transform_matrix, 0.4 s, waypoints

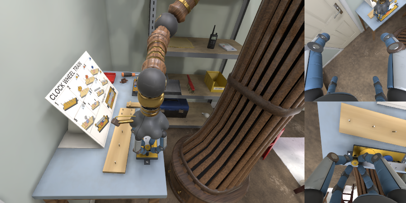R 582 111 76, 0 0 -100, -81 -58 0, 30, tips 0 -25 179, 25 0 179, 0 25 179, -25 0 179. L 427 566 582, 49 -16 -86, -27 -96 2, 195, tips 0 110 179, 110 0 179, 0 -110 179, -110 0 179. Camera 720 447 575, -31 -73 -61, -94 35 6
right matrix: 0.581 -0.814 -0.004 0.582 -0.814 -0.581 -0.003 0.111 0.000 0.005 -1.000 0.076; gripper: 0.030; thumb: 0.000 -0.025 0.179; index: 0.025 0.000 0.179; middle: 0.000 0.025 0.179; ring: -0.025 0.000 0.179
left matrix: 0.828 -0.274 0.490 0.427 -0.225 -0.962 -0.157 0.566 0.514 0.019 -0.858 0.582; gripper: 0.195; thumb: 0.000 0.110 0.179; index: 0.110 0.000 0.179; middle: 0.000 -0.110 0.179; ring: -0.110 0.000 0.179

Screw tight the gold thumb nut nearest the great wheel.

right matrix: 0.576 -0.817 -0.005 0.582 -0.817 -0.576 -0.001 0.111 -0.002 0.005 -1.000 0.076; gripper: 0.021; thumb: 0.000 -0.020 0.179; index: 0.021 0.000 0.179; middle: 0.000 0.021 0.179; ring: -0.020 0.000 0.179
left matrix: 0.827 -0.274 0.491 0.426 -0.226 -0.962 -0.156 0.566 0.515 0.018 -0.857 0.582
